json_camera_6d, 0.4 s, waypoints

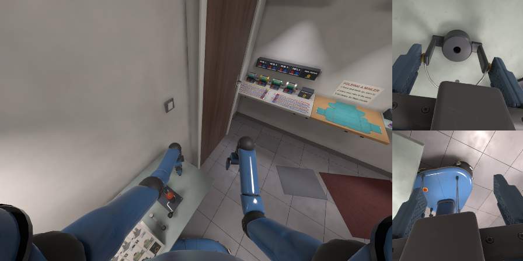R 235 218 798, 0 69 72, 100 2 -2, 94. L -129 265 988, 0 69 72, 26 70 -67, 94. Base. Camera 962, 0 -69 -72
{"right": {"position": [0.235, 0.218, 0.798], "rotation": [0.022, -0.725, 0.689, 1.000, 0.016, -0.015], "gripper": 0.094}, "left": {"position": [-0.129, 0.265, 0.988], "rotation": [0.967, -0.186, 0.175, 0.256, 0.698, -0.669], "gripper": 0.094}, "base": [0.000, 0.000, 0.000]}

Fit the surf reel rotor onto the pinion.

{"right": {"position": [0.235, 0.218, 0.798], "rotation": [0.022, -0.725, 0.689, 1.000, 0.016, -0.015], "gripper": 0.094}, "left": {"position": [-0.128, 0.271, 0.994], "rotation": [0.965, -0.191, 0.178, 0.260, 0.699, -0.666], "gripper": 0.094}, "base": [0.000, 0.000, 0.000]}
